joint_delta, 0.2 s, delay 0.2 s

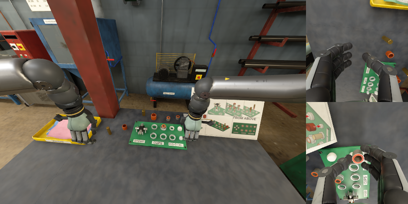R joints 115 31 -115 110 -72 16 -14, 499 -152 69, 0 0 -100, -100 0 0, 23, tips 0 -19 145, 23 16 146, 0 22 147, -23 16 146. L joints 148 61 -132 132 -82 25 -26, 388 318 155, 0 0 -100, 100 1 0, 23, tips 0 21 145, 23 -19 146, 0 -19 146, -23 -19 146. Torso joints 653. Base. Head 6 37. Camera 141 10 561, 79 8 -61, 10 -100 0

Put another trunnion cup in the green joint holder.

R475392533434502514550486t500501500i500501500m500495499r500501500 L501501500500500501500501t500500500i500501500m500500500r500500500 B500500500
